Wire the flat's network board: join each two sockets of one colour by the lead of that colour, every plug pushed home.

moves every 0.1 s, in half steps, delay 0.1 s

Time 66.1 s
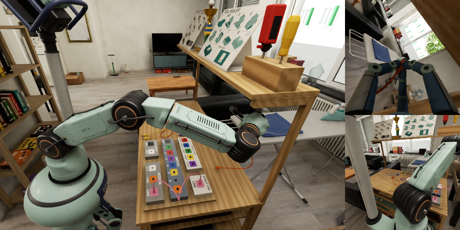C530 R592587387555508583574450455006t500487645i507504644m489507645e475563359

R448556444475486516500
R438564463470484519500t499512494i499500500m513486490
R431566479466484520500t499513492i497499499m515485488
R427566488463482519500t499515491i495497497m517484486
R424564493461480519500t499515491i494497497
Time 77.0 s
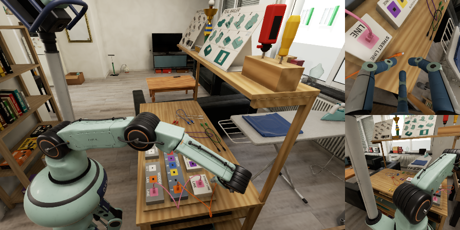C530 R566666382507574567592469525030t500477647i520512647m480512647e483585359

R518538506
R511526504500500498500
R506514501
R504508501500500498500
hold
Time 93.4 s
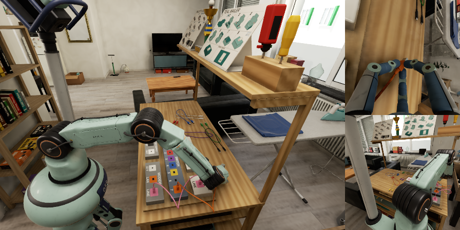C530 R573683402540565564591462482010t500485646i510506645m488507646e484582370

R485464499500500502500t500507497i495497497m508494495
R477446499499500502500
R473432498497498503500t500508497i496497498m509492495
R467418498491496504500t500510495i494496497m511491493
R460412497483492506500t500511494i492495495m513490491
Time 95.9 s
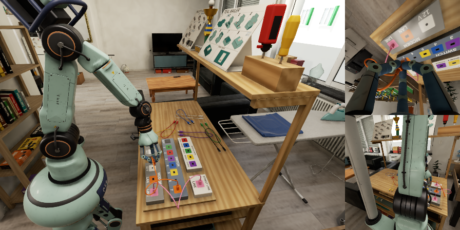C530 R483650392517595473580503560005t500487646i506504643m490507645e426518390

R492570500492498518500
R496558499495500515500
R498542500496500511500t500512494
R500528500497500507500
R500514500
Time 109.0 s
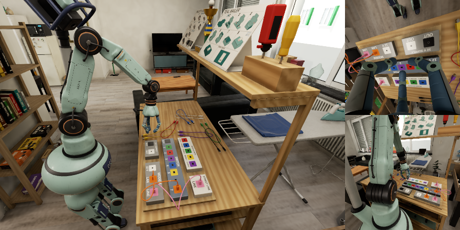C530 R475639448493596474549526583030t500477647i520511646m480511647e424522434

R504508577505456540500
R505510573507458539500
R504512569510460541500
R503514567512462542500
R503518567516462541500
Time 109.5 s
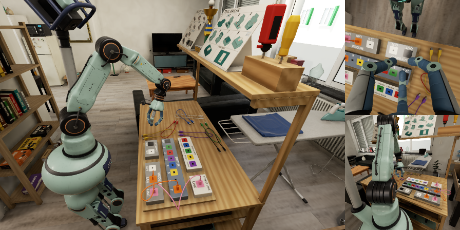C530 R475642468468590471501531595030t500477647i520511646m480511647e439535448

R502520563518464541500
R502524561520464541500
R502528561524466540500
R500532562526468541500
R499536558526470539500
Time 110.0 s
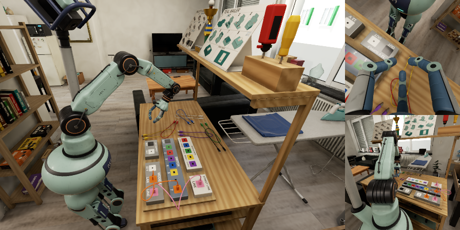C530 R475648486445579471461507592030t500477647i520511646m480511647e451554460

R500540553525472537500
R497546550526474533500
R496554546526476531500
R495558538523480529500
R494560528518484525500
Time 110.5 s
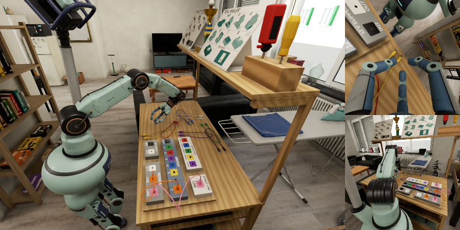C530 R473660499429564471443471576030t500477647i520511646m480511647e459580470

R494560520512490516500
R493556512504494507500
R493546506501498504500
R495532503
R498518500
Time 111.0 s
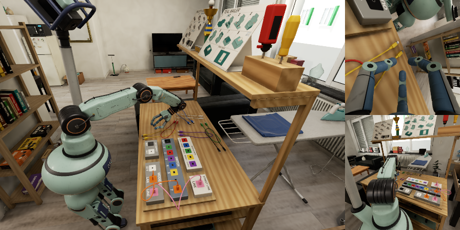C530 R471674503424557470441459570030t500477647i520511646m480511647e460596474

R500508500
R500504500498500500500
hold
R500500500500500500500
hold
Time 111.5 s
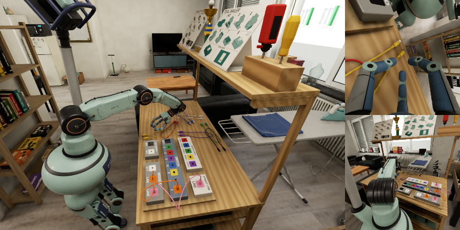C530 R471676503424557470442459570030t500477647i520511646m480511647e460597474

R498502499
R484508493
R469512489500502500500
R458518485500504500500
R451526483500504500500
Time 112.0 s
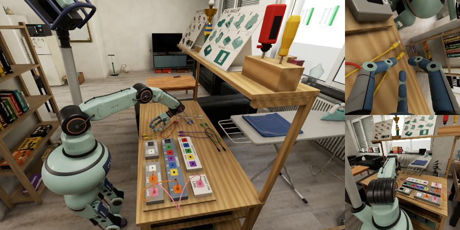C530 R465679501423557471443459571030t500477647i520511646m480511647e460591474

R453530484500504498500
R458530485
R467526489502502500500
R478518493
R489510496500500500500
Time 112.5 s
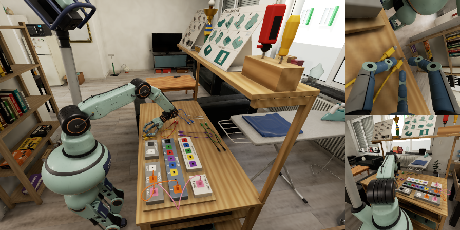C530 R455686498423558473444459572030t500477647i520511646m480511647e458586474

hold
hold
hold
R502502500
R502506501
R502510501
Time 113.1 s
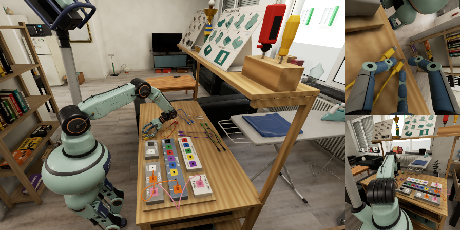C530 R455687498423558473444459572030t500477647i520511646m480511647e458587474

R500510502
R498508500
R500500500
hold
hold
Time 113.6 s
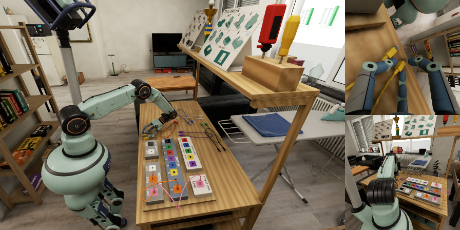C530 R455688498423558473444459572029t500478646i520511646m480511647e458588474

hold
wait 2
R502506500t500501500
R502510500t500504499i495498498m505497498
Rt500504498i493496497m507495497
Rt500503499i493496497m506495497
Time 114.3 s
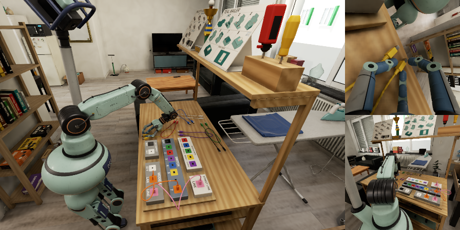C530 R455689498423557473444459572023t500482645i518510646m483511646e459589474

R498504500500500500500
Rm502499499
Rt500500501m502499500
hold
Ri499499500
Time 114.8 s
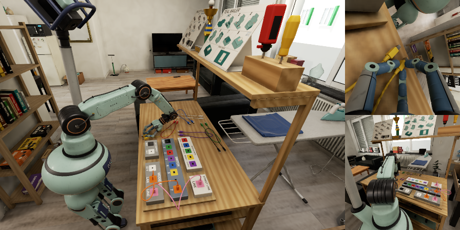C530 R455689498423557473444459572013t500485644i512507643m487508644e459590474

R500500500t500501500i498499500m502498499
R500494500
R500488500i500500501m502499500
R500476500t500500501i502501502m500500501
R500470500
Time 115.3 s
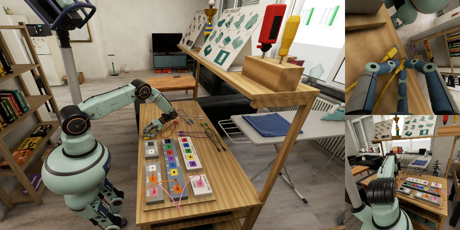C530 R455686498423557473444459572013t500485645i512507644m488508645e458587474

R500476500i500500501
R500490500t500502500i499500500m502498500
R500496500m502498499
Ri499499499
Rt500502499i498499499m502498499
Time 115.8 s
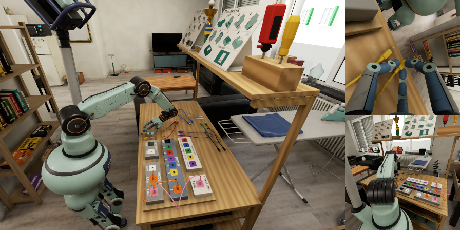C530 R455683498423558473444459572012t500485646i512507645m488508646e458584474

hold
R500498500t500504498i497499499m504497498
R500484502t500505498i495497498m507495497
R502466501501502498500t500506498m507495496
R504448501503508495500
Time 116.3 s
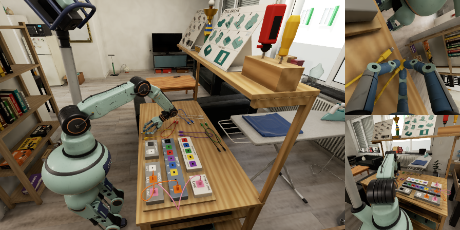C530 R455681498423558473444459572008t500486645i508505643m489508645e457581473

R508436500505516495500t500507497i497498498m507494495
R512424499505526497500t500508496i495497497m509492494
R514418499505536497500t500510495i493496496m511491493
R514416499506544499500
R516416498506550501500i495497497
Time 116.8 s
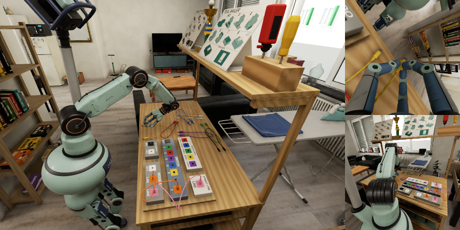C530 R458661499422562494460458581006t500487645i506504642m490508645e455561461

R516416498506552501500t500510495i495497497m512490492
R518416500507556503500
R518418500505560505500t500509496i496498498m511490493
R520420499506560507500t500510495i495497497m512489492
R521420501506560509500t500509496i496498498m511489493
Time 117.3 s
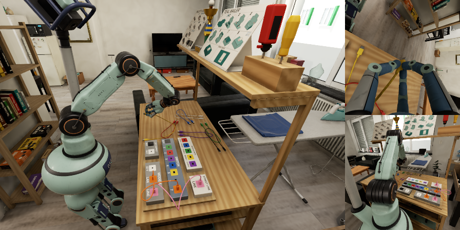C530 R463639500429560538507453588005t500487646i506504642m490508645e448541444

R523420501507562511500t500509495
R525422500507560511500
R525420502509560512500
R526422504509558512500
R530422503511554512500
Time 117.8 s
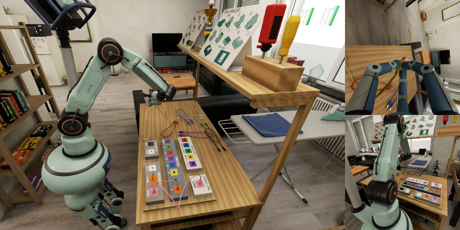C530 R471616502457550575557451566005t500487645i506503642m490507646e433526431

R532424505513550513500
R534426506513548513500i496499498m511488492
R536428506515544511500
R539430507517540510500
R543432508517536510500t500510495i496498498m512488491
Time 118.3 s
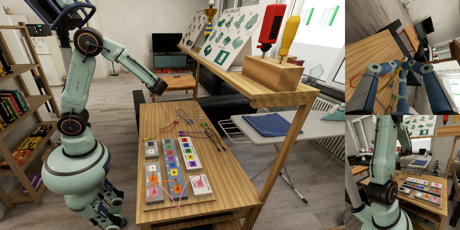C530 R481595504491537593584454527005t500487645i505504642m489507646e419519425

R547434510516530509500
R551436509516526507500i497499499m511488492
R556440510515524503500t499511494i495498497m513487490
R558446511514516497500t499513493i493497496m515486488
R556456510509510494500t499514492i492496495m516485487
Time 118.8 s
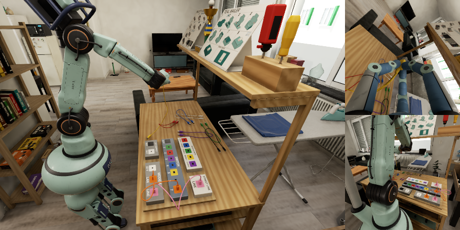C530 R497576507514522597590457497005t500487645i505503642m489507645e416517424

R551466509506506492500t499514492
R543476507504502491500t499512494i495498498m513486490
R532486505503502493500t499510495i498499499m512487491
R523490503501502496500t499510495i499500500m511488491
R513494503t499510495
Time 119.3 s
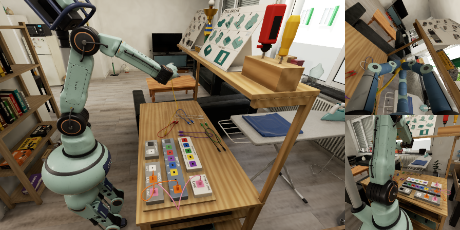C530 R508570508518518597587452493005t500487645i505503643m489507645e421519425

R506498501501500498500t499510495i499500500
hold
hold
hold
hold
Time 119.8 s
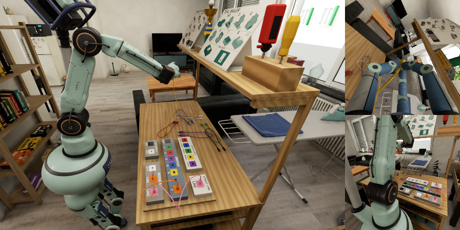C530 R509570509518517597587451493005t500487646i505504643m489507645e422520426

hold
hold
hold
Rt499511494i501500500m512487490
hold
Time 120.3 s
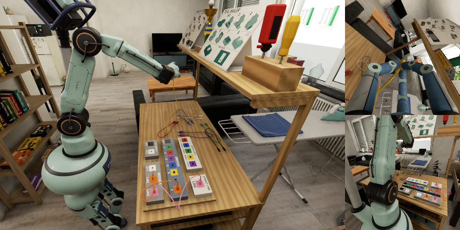C530 R509570509518517597587451493005t500487646i505504643m489507645e422520426

hold
hold
R508492515504506499500
R516486533508514498500
R524484552512520497500
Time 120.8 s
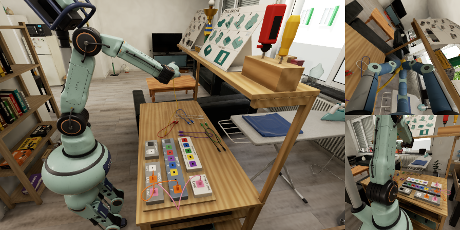C530 R510568511521515597586450489006t500487645i506504643m490507645e422520427

R531490565514524497500t499512494i498499500m512486490
R540506573514524497500t499513493i496498498m514485488
R547522579511526495500t499515492i494497497m516484487
R556534573509524496500t499515491i494496496m516483486
R566538565507520496500t499515491
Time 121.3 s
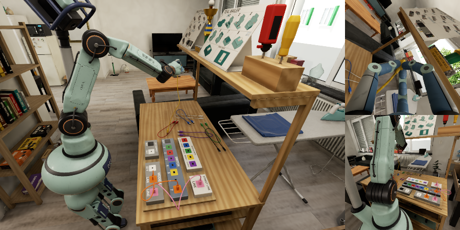C530 R521569529541504591580450466005t500487645i505504643m490507645e429525437

R579538549503518497500t499515492
R586532535502516500500t499514492i495497497m515484487
R592526516502512500500t499514492
R597520500502510500500t499515492m516483486
R596516480500508500500t499515492
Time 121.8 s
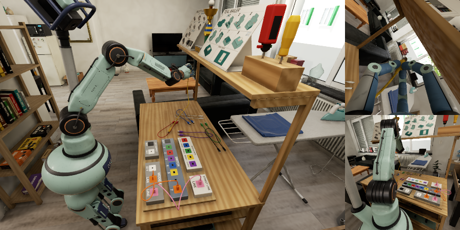C530 R543578539553501585574450454005t500487645i505503643m490506645e444538446

R592512462500508500500t499515492
R586508445t499514492i496497498m515484487
R577506435500504500500t499512494i499499500m513485489
R565504425t499510495i502501501m511487491
R553502418t499511494m512486490
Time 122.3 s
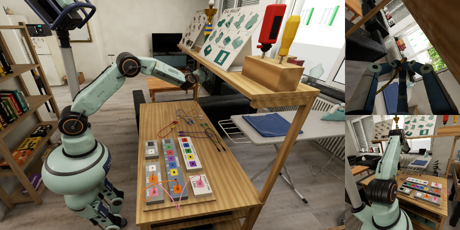C530 R566580526557501582572450451005t500487645i505504643m490506645e456548442

R543500410501502498500t499511494
R538500407t499511494
R532500406500502500500
R527500405
R523500404
